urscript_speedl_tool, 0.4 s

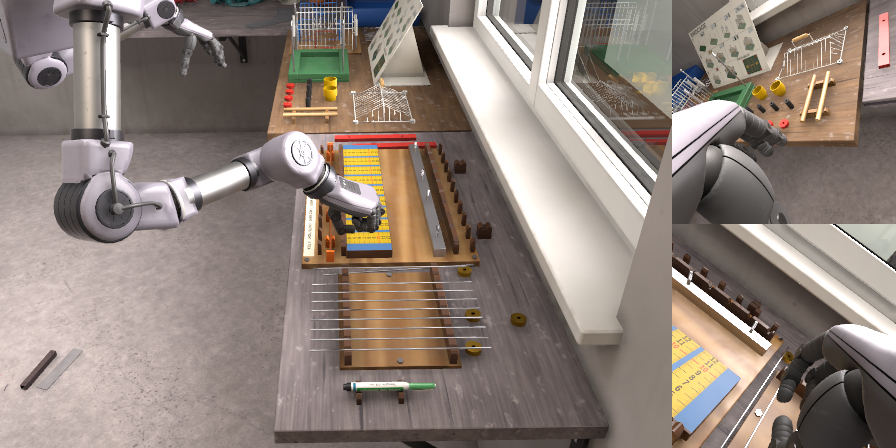R 35 644 991, 9 99 10, 98 -10 14, 3, tips 15 33 109, 22 60 110, 5 43 74, -11 40 66, -27 38 59. L -368 553 1679, 0 100 0, -76 0 -64, 96, tips 15 12 123, 26 -105 124, 5 -106 125, -16 -106 122, -40 -102 103. Base. Camera 743, -1 53 85, 100 1 0

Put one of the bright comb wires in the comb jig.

speedl(in_tool([-0.002, 0.074, 0.026, 0.07, 0.22, -0.83]), a=5) # right
rq_move(245) # right
set_thumb([0.000, 0.000, 0.000]) # right
set_index([0.000, 0.000, 0.000]) # right
set_middle([0.000, 0.000, 0.000]) # right
set_ring([0.000, 0.000, 0.000]) # right
set_little([0.000, 0.000, 0.000]) # right
speedl(in_tool([0.000, 0.000, 0.000, 0.00, 0.00, 0.00]), a=5) # left
rq_move(0) # left
set_thumb([0.000, 0.000, 0.000]) # left
set_index([0.000, 0.000, 0.000]) # left
set_middle([0.000, 0.000, 0.000]) # left
set_ring([0.000, 0.000, 0.000]) # left
set_little([0.000, 0.000, 0.000]) # left
set_base([0.000, 0.000, 0.000])
